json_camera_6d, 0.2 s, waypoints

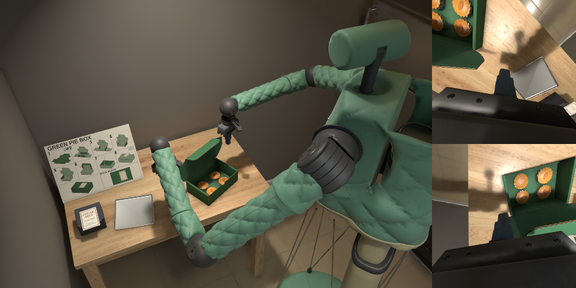R 60 -11 1904, 1 77 64, -66 48 -58, 0. L -226 158 1765, 7 71 70, -65 56 -51, 0. Base. Camera 1466, -3 -75 -66
{"right": {"position": [0.060, -0.011, 1.904], "rotation": [0.754, 0.417, -0.508, -0.657, 0.484, -0.578], "gripper": 0.000}, "left": {"position": [-0.226, 0.158, 1.765], "rotation": [0.754, 0.418, -0.507, -0.653, 0.562, -0.508], "gripper": 0.000}, "base": [0.000, 0.000, 0.000]}

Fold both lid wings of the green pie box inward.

{"right": {"position": [0.075, -0.037, 1.949], "rotation": [0.754, 0.412, -0.512, -0.657, 0.467, -0.591], "gripper": 0.000}, "left": {"position": [-0.218, 0.151, 1.774], "rotation": [0.754, 0.417, -0.507, -0.653, 0.561, -0.508], "gripper": 0.000}, "base": [0.000, 0.000, -0.001]}
